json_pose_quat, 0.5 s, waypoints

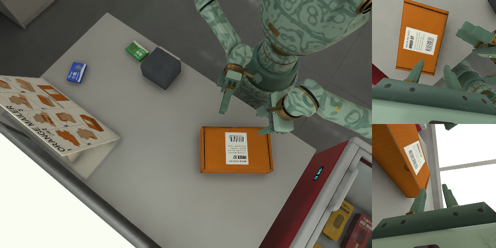R 500 161 134, 75 64 -16, 9 14 99, 40. L 443 276 182, 23 -16 -96, -55 -83 0, 50. Base. Camera 794 365 970, -18 -26 -95, -84 54 1
{"right": {"position": [0.500, 0.161, 0.134], "rotation": [0.286, 0.301, 0.699, 0.583], "gripper": 0.040}, "left": {"position": [0.443, 0.276, 0.182], "rotation": [0.042, 0.948, -0.285, 0.133], "gripper": 0.050}, "base": [0.000, 0.000, 0.000]}

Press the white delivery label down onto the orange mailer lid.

{"done": true}
